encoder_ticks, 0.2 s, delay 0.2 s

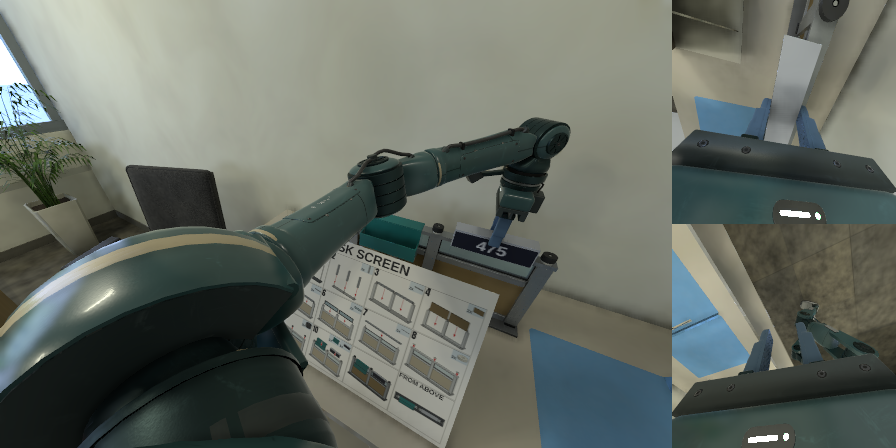R joints 106 95 -85 133 -76 107 114, 276 -371 290, 0 -1 -100, -96 -28 0, 34. L joints 90 23 -74 49 79 -103 140, 617 225 265, -1 0 -100, 90 43 -1, 36. Torso joints 414. Base. Head 55 33. Camera 81 73 581, 48 68 -55, 82 -57 0
3253,3124,1086,3558,1180,3261,3344,34,3073,2305,1207,2602,2950,881,3645,36,414,0,0,2048,2673,2427

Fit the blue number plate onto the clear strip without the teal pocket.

3253,3125,1086,3558,1180,3261,3343,34,3057,2282,1201,2535,2929,914,3598,30,414,0,0,2048,2674,2427
